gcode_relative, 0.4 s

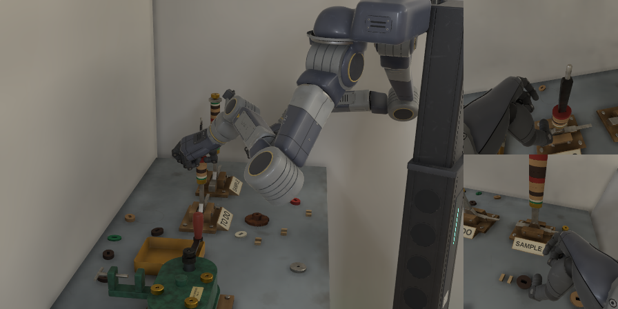R 455 -167 73, -16 48 -86, 95 32 0, 25, tips 16 19 107, 16 74 107, 6 44 74, -10 41 66, -21 39 59. L 462 192 186, 27 -42 -87, -84 -55 0, 25, tips 16 -19 107, 16 -75 107, 7 -44 74, -10 -41 65, -21 -39 59. Base. Camera -434 1482 782, 49 -80 -34, -85 -52 1

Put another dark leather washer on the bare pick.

T1 G91 G1 X-20.6 Y4.8 Z-38.0 A-0.1 B-0.1 C5.5 S24.4
T2 G91 G1 X7.0 Y78.7 Z-46.8 A0.1 B0.1 C-5.7 S25.1
T2 M100 (ring) 0.0 1.1 0.2
